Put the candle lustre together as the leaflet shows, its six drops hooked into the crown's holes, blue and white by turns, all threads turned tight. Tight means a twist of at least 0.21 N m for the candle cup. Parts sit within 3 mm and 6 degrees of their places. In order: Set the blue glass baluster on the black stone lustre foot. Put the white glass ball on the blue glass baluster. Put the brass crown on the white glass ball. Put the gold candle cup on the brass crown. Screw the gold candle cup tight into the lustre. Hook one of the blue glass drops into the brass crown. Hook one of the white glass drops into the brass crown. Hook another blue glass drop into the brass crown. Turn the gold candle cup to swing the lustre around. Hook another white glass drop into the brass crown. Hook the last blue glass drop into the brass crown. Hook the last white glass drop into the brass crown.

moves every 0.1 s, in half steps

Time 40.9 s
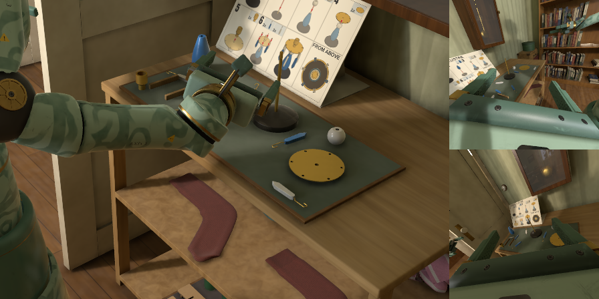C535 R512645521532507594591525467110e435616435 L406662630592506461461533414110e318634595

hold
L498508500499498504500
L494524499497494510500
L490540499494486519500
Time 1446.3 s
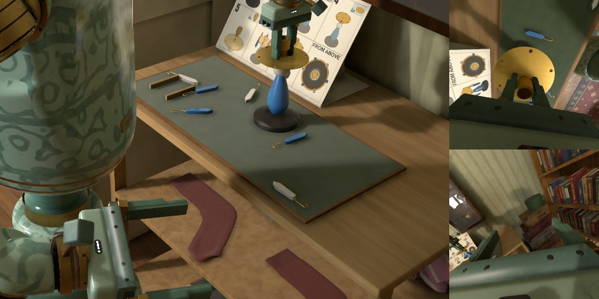C535 R498645409595507531529525408110e376632409 L537689621500600499420500440042e492581642

hold
hold
L498500500500500500460
L498500500500500500460
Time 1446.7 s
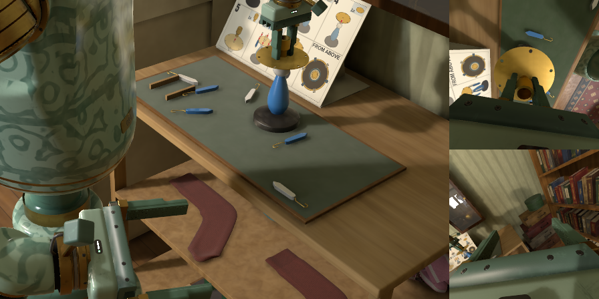C535 R498645409595507531529525408110e376632409 L537689621500600499420500440029e492581642

L500500500500500500471
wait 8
L500500500500500500515
hold
hold
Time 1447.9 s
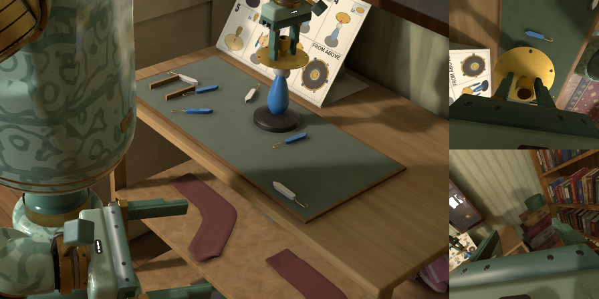C535 R498645409595507531529525408110e376632409 L537689621500600499420500440044e492581642

hold
L498500500500500500460
L498500500500500500460
L500500500498500500471
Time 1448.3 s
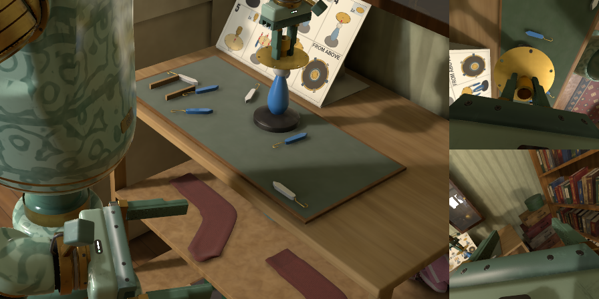C535 R498645409595507531529525408110e376632409 L537689621500600499420500440029e492581642

hold
hold
L500500500500500500500
hold
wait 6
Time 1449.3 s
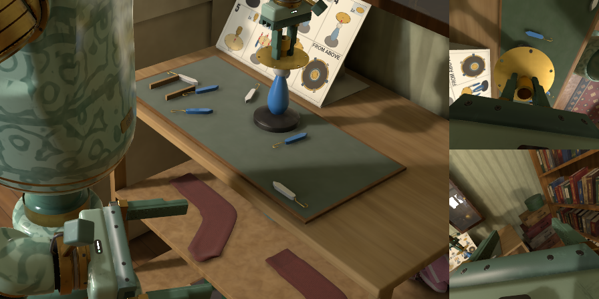C535 R498645409595507531529525408110e376632409 L537689621500600499420500440029e492581642

L500502502500500500515
L500500502
L498500500
hold
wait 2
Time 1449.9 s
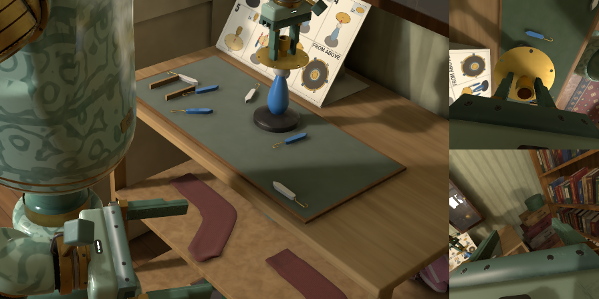C535 R498645409595507531529525408110e376632409 L537689621500600499420500440044e492581642

L500500500500500500460
L500500500500500500460
L500500500500500500461
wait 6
L500502500
hold
hold
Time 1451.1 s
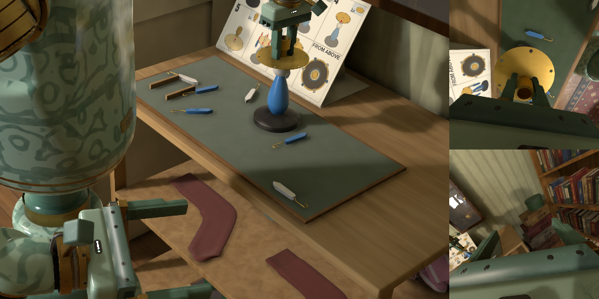C535 R498645409595507531529525408110e376632409 L537689621500600499420500440029e492581642

L500502500500500500515
hold
L498500500
hold
